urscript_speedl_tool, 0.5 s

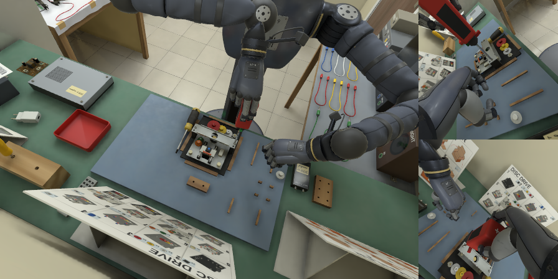R 151 459 396, 5 100 -1, -16 0 -99, 37, tips 15 19 124, 23 71 125, 6 71 125, -11 43 56, -23 42 51. L 269 599 317, 0 100 0, 94 0 -34, 10, tips 18 -29 107, 18 -65 108, 6 -44 74, -10 -40 66, -21 -39 60. Camera 708, 9 84 54, 99 -10 0

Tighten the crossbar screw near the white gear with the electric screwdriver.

speedl(in_tool([0.000, 0.000, 0.015, 0.00, 0.00, 0.00]), a=5) # right
rq_move(201) # right
set_thumb([0.008, 0.065, -0.037]) # right
set_index([-0.002, -0.034, -0.015]) # right
set_middle([-0.002, -0.034, -0.015]) # right
set_ring([0.000, -0.002, 0.002]) # right
set_little([0.001, 0.000, 0.002]) # right
speedl(in_tool([0.000, 0.000, 0.000, 0.00, 0.00, 0.00]), a=5) # left
rq_move(227) # left
set_thumb([0.000, 0.000, 0.000]) # left
set_index([0.000, 0.000, 0.000]) # left
set_middle([0.000, 0.000, 0.000]) # left
set_ring([0.000, 0.000, 0.000]) # left
set_little([0.000, 0.000, 0.000]) # left
